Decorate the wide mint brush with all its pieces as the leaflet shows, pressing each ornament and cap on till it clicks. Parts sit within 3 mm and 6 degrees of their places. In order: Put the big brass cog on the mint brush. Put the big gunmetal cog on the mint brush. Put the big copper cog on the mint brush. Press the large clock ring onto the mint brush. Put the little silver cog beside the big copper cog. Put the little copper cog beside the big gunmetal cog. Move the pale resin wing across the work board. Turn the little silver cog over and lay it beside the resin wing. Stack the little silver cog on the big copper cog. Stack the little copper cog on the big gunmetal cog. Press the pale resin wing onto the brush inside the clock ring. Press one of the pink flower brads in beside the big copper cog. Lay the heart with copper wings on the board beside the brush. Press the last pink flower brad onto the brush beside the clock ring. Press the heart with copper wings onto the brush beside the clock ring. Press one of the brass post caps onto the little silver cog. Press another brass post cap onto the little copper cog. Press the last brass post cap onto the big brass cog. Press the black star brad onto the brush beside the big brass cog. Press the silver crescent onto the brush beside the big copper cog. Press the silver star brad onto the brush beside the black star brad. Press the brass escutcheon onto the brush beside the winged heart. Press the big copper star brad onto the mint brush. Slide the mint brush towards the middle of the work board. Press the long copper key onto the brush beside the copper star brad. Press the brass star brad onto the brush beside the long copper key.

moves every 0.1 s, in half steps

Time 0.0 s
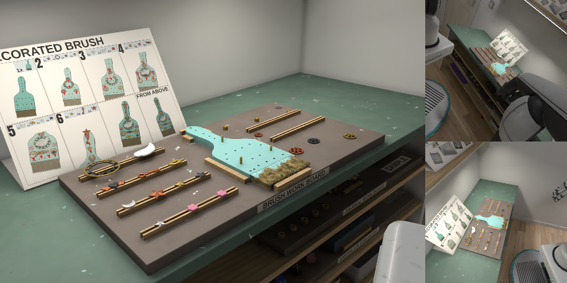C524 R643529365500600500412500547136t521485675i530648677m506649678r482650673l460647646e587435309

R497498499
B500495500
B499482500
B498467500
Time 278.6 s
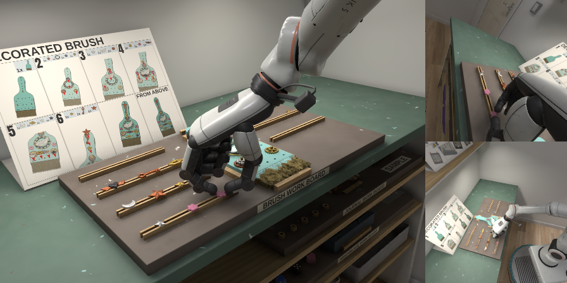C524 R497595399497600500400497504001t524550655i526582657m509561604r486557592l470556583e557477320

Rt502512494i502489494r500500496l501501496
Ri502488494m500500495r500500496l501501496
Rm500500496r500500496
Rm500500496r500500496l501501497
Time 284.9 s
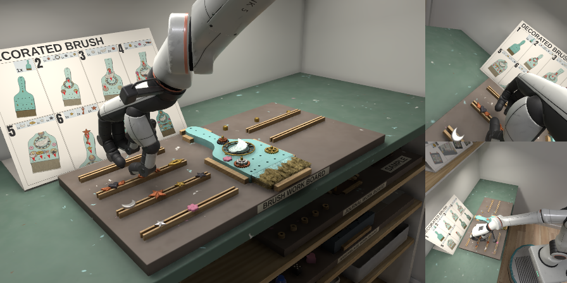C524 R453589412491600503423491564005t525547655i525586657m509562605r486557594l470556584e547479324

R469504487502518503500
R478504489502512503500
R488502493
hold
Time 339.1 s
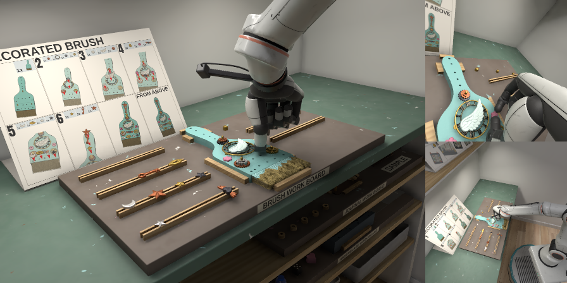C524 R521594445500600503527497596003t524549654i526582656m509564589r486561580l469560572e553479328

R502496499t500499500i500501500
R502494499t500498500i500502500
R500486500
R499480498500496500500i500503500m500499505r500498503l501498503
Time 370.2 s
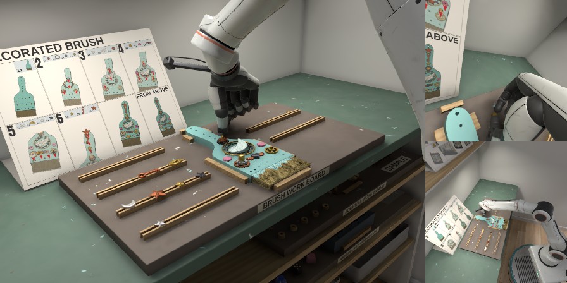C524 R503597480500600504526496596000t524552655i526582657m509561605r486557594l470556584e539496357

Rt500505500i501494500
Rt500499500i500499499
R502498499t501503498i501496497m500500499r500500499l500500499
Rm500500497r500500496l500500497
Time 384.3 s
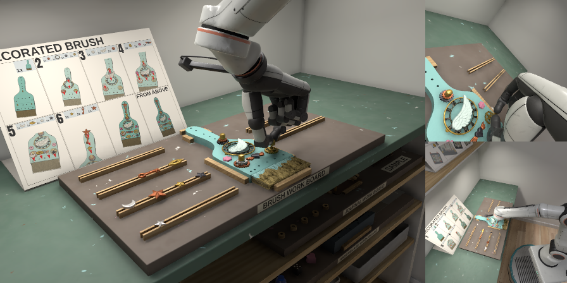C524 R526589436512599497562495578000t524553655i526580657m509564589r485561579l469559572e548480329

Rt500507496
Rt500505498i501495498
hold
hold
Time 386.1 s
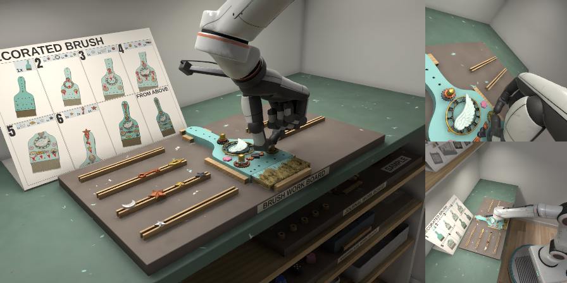C524 R526591436512599496562496578000t524553655i526580657m509564589r485561579l469559572e547481331

hold
R501500497500500500500i501494497
hold
hold
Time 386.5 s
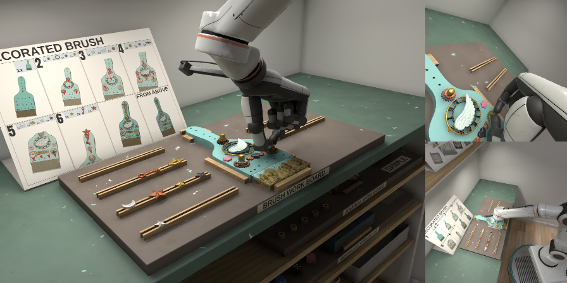C524 R525591436512599497562495578000t524553655i526580657m509564589r485561579l469559572e547480330

R500504500t500506497i501493497
R500508500t500507496i501492496
R502510499t500509496i501491495
R502514499t501510496i502490495
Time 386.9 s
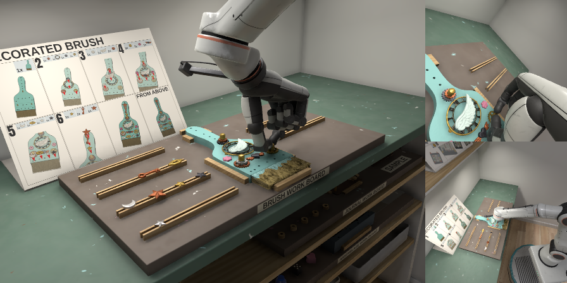C524 R525592437511599497562495578000t524553654i526580657m509564589r485561579l469559572e547481331

R501514497t501511496i502489495
R501516497
hold
Rt502510496
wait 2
R502506499t501505498i501494497
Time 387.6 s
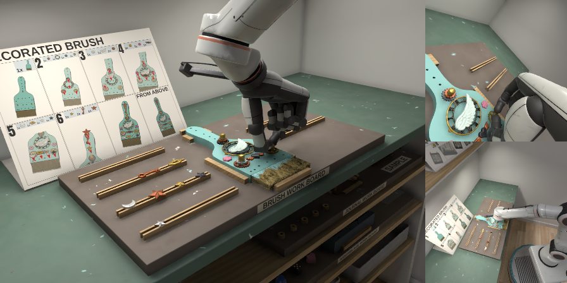C524 R525592437511599497562495578000t524553654i526580657m509564589r485561579l469559572e547481331

R502498499t500500501i500499500
R501496497t500499500i500501500
R501494497t500498500i500502500
R500488500t500497500i500503500
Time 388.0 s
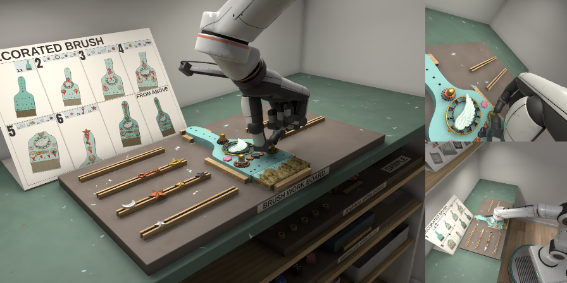C524 R526591436512599496562496578000t524551654i526581657m509564589r485561579l469559572e547481330

R499480498t500500499i500499500
R485478488501500502500t500495500i499505500m500498507r500497504l500499502
R466480475503498505500i499505499m500497510r500497509l501497507
R446486464503498505500i499506500m500497511r500498507l501498505
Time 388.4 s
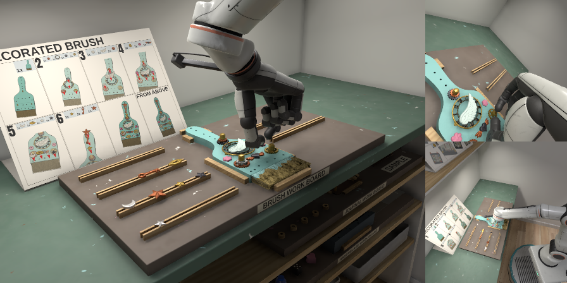C524 R520587433509600498562496578005t524547654i525586656m509561597r486558585l469557576e548480327

R432488457503498505500t501498501m499500509l501498508
R427494453503498505500m499502505r500500503
R427496453502498506500m500500503l501499506
R426502451502498506500m500501503r500500503l501500503
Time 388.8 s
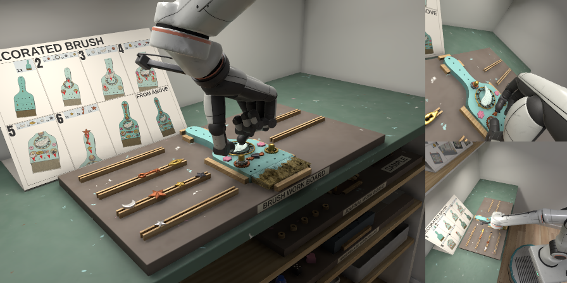C524 R504586424506600502561495579008t524546655i525588657m509561603r486558589l470555583e546479324

R427506453502498506500r500500503l501500502
R439510460r500500503
R453512469500498507500r500500503
R468518478
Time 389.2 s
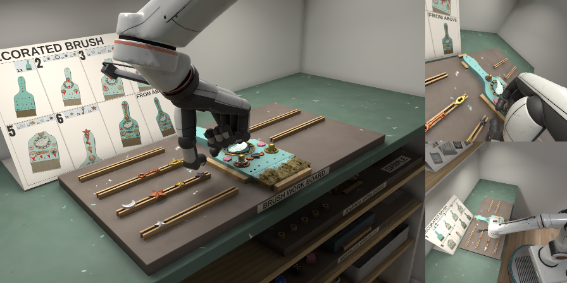C524 R491588416503600503560496580008t525546655i525588657m509562605r486558593l470556584e543479323

R485516488
R495510496499500503500
hold
hold
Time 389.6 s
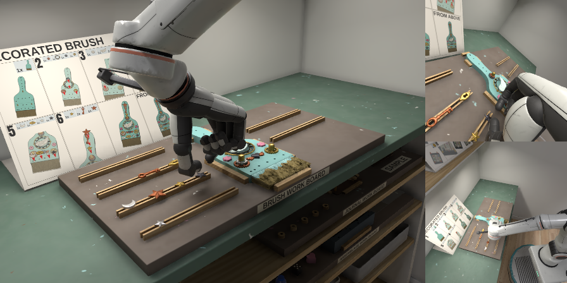C524 R490590415501600503560497580008t525546655i525588657m509562605r486558593l470556584e542480323

hold
R498506501
R497514502
R495518503500498500500
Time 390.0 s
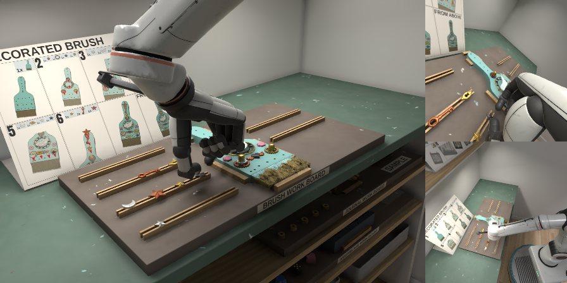C524 R489592415501600503560497580008t525546655i525588657m509562605r486558593l470556584e541480324

R495518503
R498514501
R500510500
R502506499
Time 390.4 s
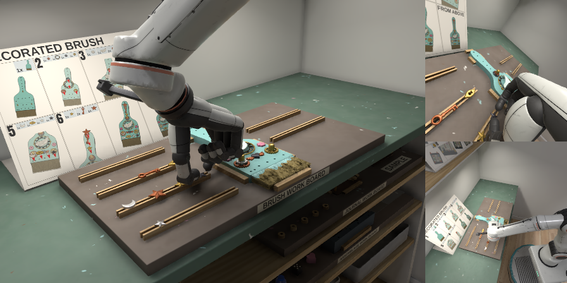C524 R489595416501600503560497580008t525546655i525588657m509562605r486558594l470556584e540481325

hold
hold
Rt500503500i501497500
Rt500505500i501494500
hold
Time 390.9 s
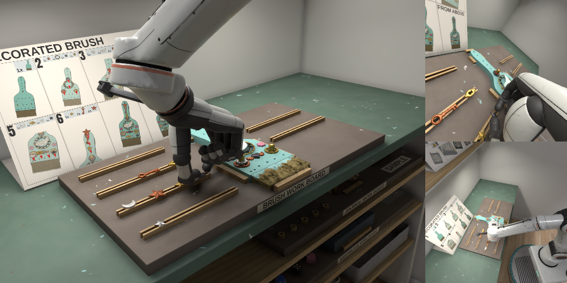C524 R489596416501600503560497580003t525549655i526585657m509562605r486558594l470556584e540481325

Rt500503500i500494500
Rt500498499i500498499
Rt500503497i501494496m500500498r500500498l500500499
Rt501509495i502490494m500500495r500500496l500500496
Rt501513494i502488494r500500496l501500496
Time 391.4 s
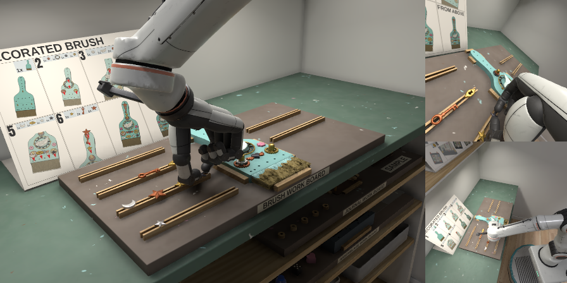C524 R489595416501600503560497580003t525548654i526583657m509562603r486558592l470556583e540481325

Ri502489494m500500495r500500496l501501496
Rt501514494i502488494m500500496r500500496l501501496
Rm500500496r500501496
Rm500500496r500501496l501501497
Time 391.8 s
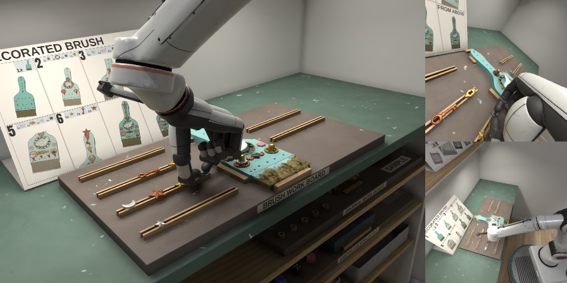C524 R489595416501600503560497580003t524548655i525583657m509562597r486558586l470557578e540481325

Rm500500496r500501496l500501497
Ri503487493m500500496r500501496l500501497
R500488500m500500496r500501496l500501497
R503474501
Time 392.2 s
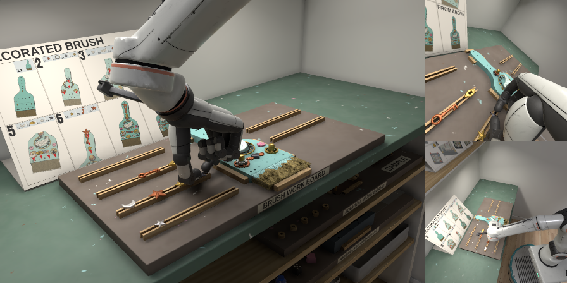C524 R489595416501600503560497580003t525549655i526583657m509562592r486559582l470558574e540481325

R512458504m500501497r499502498l500501498
R528452510
R557460519
R582474529
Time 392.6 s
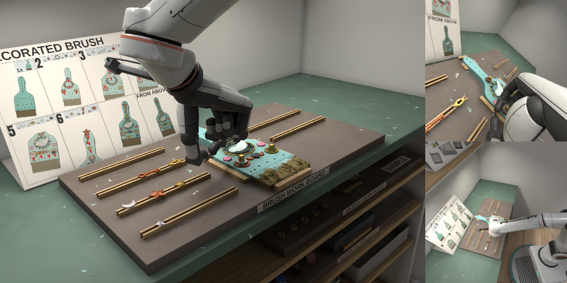C524 R495586418501600503559497580003t525549655i526583657m509563589r486560580l469559572e546479321

R597488536
R597500536
R599510535
R595516532502502499500
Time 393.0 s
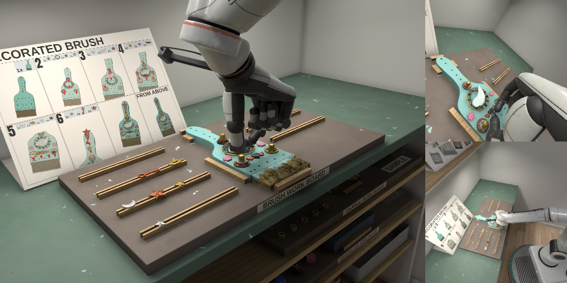C524 R513585425500600502559498581003t525549655i526583657m509563589r485560580l469559572e553477318

R582520529
R563520522
R545518516
R527514508
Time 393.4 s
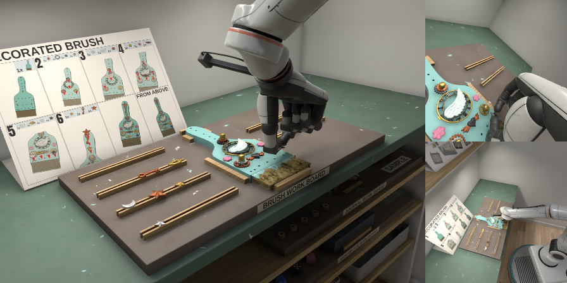C524 R530590431500600502560498580003t525549655i526583657m509563589r485560580l469559572e555477319

R511508502
R503502501
R500500500
hold
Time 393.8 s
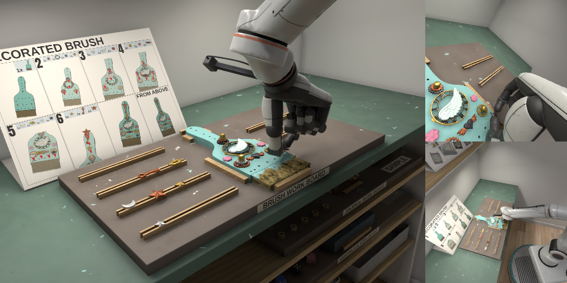C524 R532591432501600503560497580003t525549655i526583657m509563589r485560580l469559572e555477319

hold
R499500498502502499500
R500500500502504499500
R500502500500504500500
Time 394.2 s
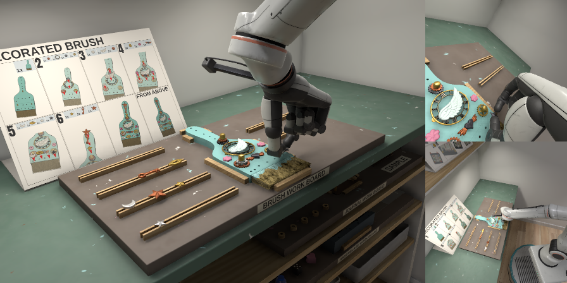C524 R532591432502600504561496579003t525549655i526583657m509563589r485560580l469559572e555477320

R502504499
R502506499
R502508499
R501508497
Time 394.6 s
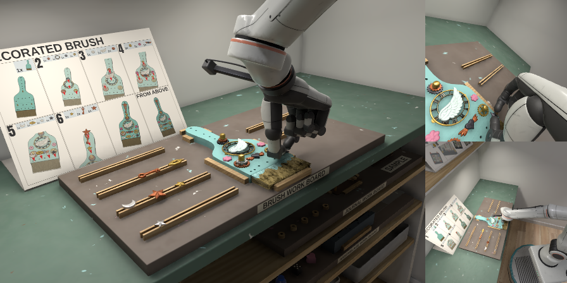C524 R532592432501600504562496579003t525549655i526583657m509563589r485560580l469559572e554477321

R501508497
R500506500
hold
hold
R500506500
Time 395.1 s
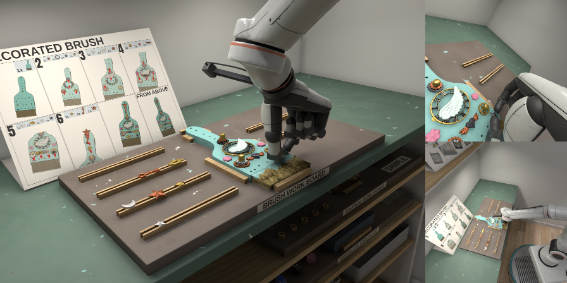C524 R532593432502600504562496579003t525549655i526583657m509563589r485560580l469559572e554477321

R500510500
R500514500
R500518500
R500522500t502513495m500501500r500501499
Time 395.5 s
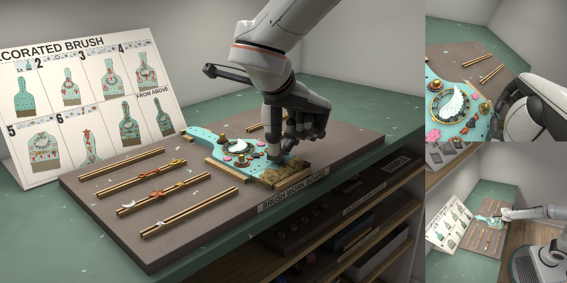C524 R532594432501600504562496579004t525548654i526583657m509563589r485560580l469559572e554477321

R500522500
hold
hold
R499510498t501507498i501493497
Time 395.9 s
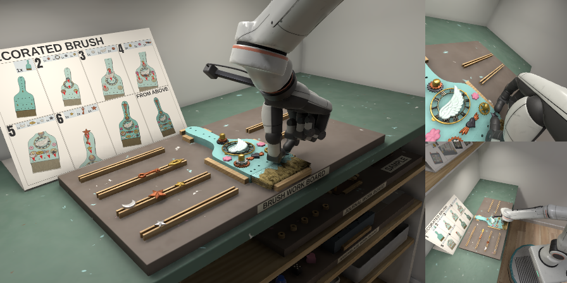C524 R532594432501600505562496579005t525548654i526583656m509564589r486561579l469559572e554477321

R499500498t500501500i500499500
R500496500t500499500i500501500
R500494500t500498500i500502500
R500488500
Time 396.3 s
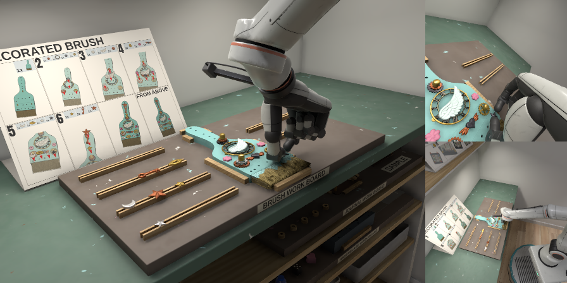C524 R532593432501600503562496579006t525547654i526584656m509564589r486561579l469559572e554478321

R498480497i500502500m500499503r500499502l500499502
R482474488500504500500t500498500i499504500m500499508r500498506l501498505
R460472477498506501500m500499508r500498505l500498504
R435478462498506501500i499503500m500500509r500498509l501498507
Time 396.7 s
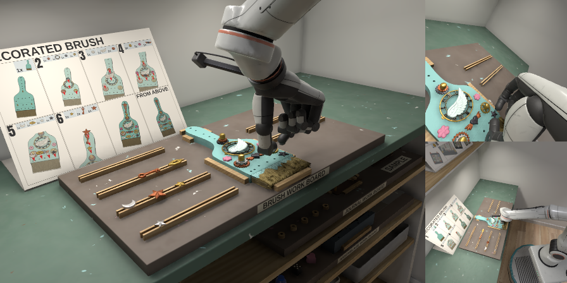C524 R526588428501600503564497577010t525545654i525588656m509563597r486559585l469557576e554477319

R419484451498506501500m500500508r500500506
R409488448498508501500m500499507r500500505l501500504
R406492448498508501500r500500503l501500502
R408496447497506502500l500500502
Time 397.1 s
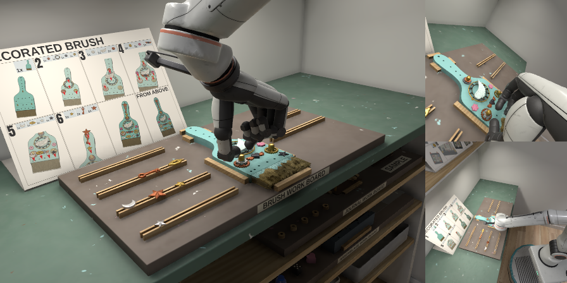C524 R507586418501600504568496573010t525544654i525589657m509562605r486558591l470556582e550477319

R408498447497506502500r500499502l500500502
R406498448497506502500r500499502l500500502
R408500447496506501500m500500501
R409502448495506503500
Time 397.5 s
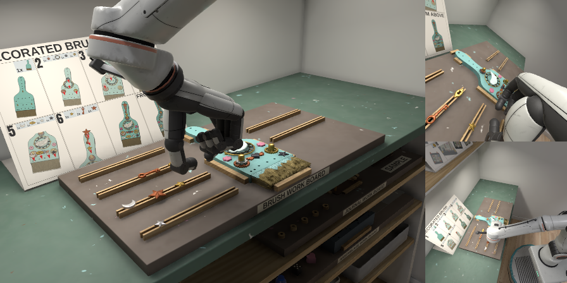C524 R487585406501600503572497569010t525544654i525589657m509561605r486557594l469556584e542479321

R409504448495506503500
R408506447497506502500
R412508449497506502500
R424510455498506504500
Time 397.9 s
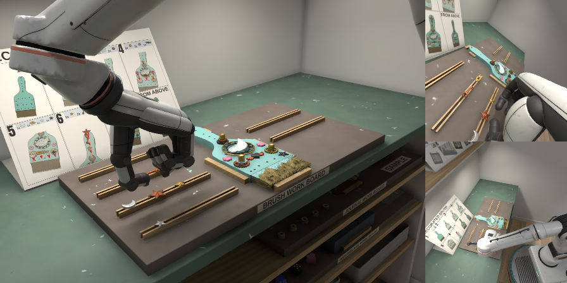C524 R467587395501600502575498566010t525544654i525589657m509561605r486557594l469556584e531483323

R439512464498506504500
R459514475497506502500
R475514485
R490508492
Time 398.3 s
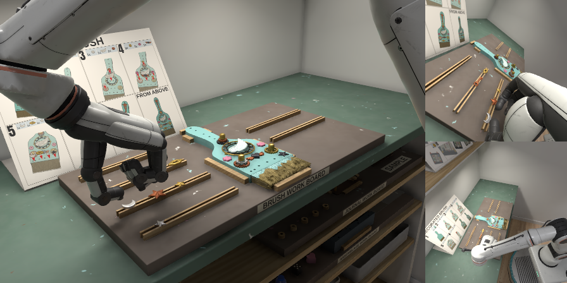C524 R459590391500600501578499563010t525544654i525589657m509561605r486557594l469556584e523487324

R501502497499500503500
R503498501
hold
R500500500
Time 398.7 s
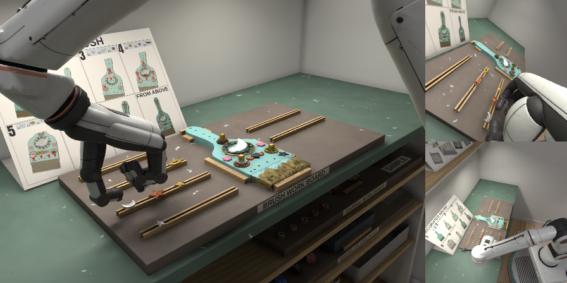C524 R459590390499600501578500563010t525544654i525589657m509561605r486557594l469556584e523487324

R499506503
R499514506
R497518507
R496516505
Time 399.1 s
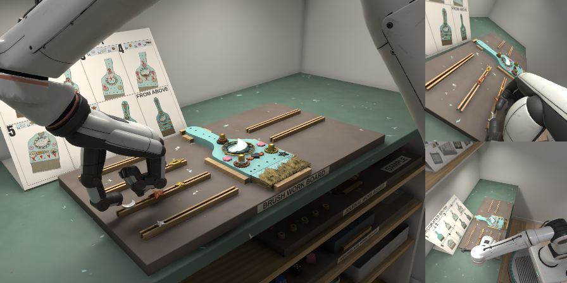C524 R458593392499600501578500563010t525544654i525589657m509561605r486557594l469556584e521488325

R498512504
R501510502
R502506499
R502502499
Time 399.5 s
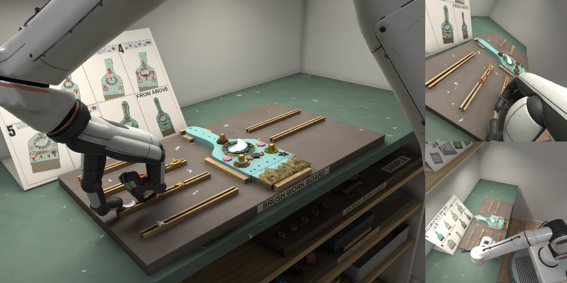C524 R457595392499600501578500563010t525544654i525589657m509561605r486557594l469556584e520489326

hold
hold
Rt500505500i500495500
hold
Ri501495500
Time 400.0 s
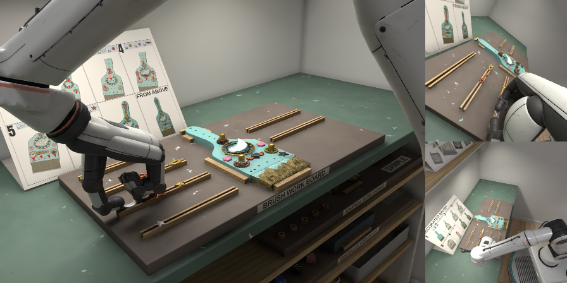C524 R457595392499600501578500563005t525547655i525586657m509561605r486557594l469556584e520489326

Rt500498500i500499500
Rt501503498i501495497m500500498r500500498l501500499
Rt501508496i501491495m500499495r500500496l501501496
Rt501509497i502491496r500500496
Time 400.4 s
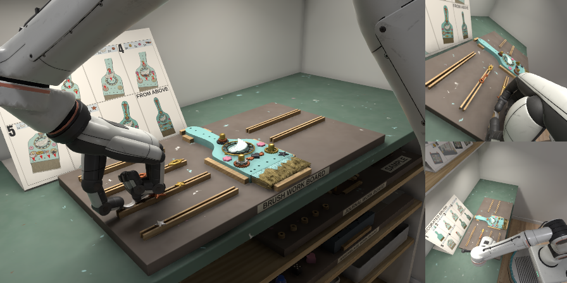C524 R457595392499600501578500563005t525547654i525585656m509561602r486557591l470556582e520489326

Rt501510496i502490496m500500495r500500496l501501496
Rt501508497i501493497m500500495r500500496l501501497
Rt501506498i501494498r500500496l501501497
Rm500500496r500501496l500501497
